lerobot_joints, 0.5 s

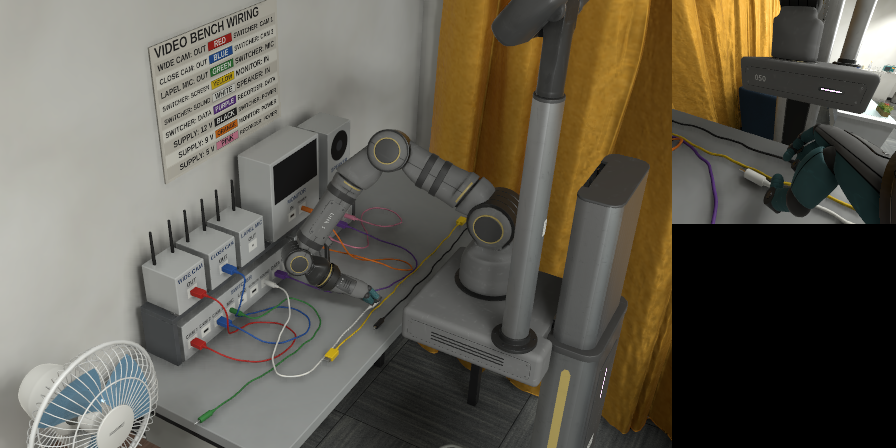R joints -4 60 28 94 151 -87 63, 327 67 44, -1 -62 -79, -100 3 -1, 11, tips 14 22 91, 14 56 92, 5 36 62. Torso joints 591. Base. Camera -432 1396 1174, 46 -72 -52, -84 -54 0
{"j1.pos": -3.5, "j2.pos": 59.9, "j3.pos": 28.5, "j4.pos": 94.4, "j5.pos": 150.6, "j6.pos": -86.7, "j7.pos": 63.3, "grip.pos": 14, "thumb_x.pos": 14.1, "thumb_y.pos": 22.5, "thumb_z.pos": 90.6, "index_x.pos": 14.5, "index_y.pos": 56.2, "index_z.pos": 91.6, "middle_x.pos": 5.4, "middle_y.pos": 36.3, "middle_z.pos": 62.5, "t1.pos": 590.6, "forward.pos": 0.0, "left.pos": 0.0, "turn_left.pos": 0.0}

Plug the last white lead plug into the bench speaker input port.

{"j1.pos": -1.3, "j2.pos": 63.8, "j3.pos": 25.3, "j4.pos": 94.8, "j5.pos": 147.8, "j6.pos": -82.1, "j7.pos": 62.1, "grip.pos": 14, "thumb_x.pos": 14.2, "thumb_y.pos": 22.8, "thumb_z.pos": 91.0, "index_x.pos": 14.7, "index_y.pos": 56.2, "index_z.pos": 91.9, "middle_x.pos": 5.3, "middle_y.pos": 36.4, "middle_z.pos": 61.8, "t1.pos": 590.7, "forward.pos": 0.0, "left.pos": 0.0, "turn_left.pos": 0.0}
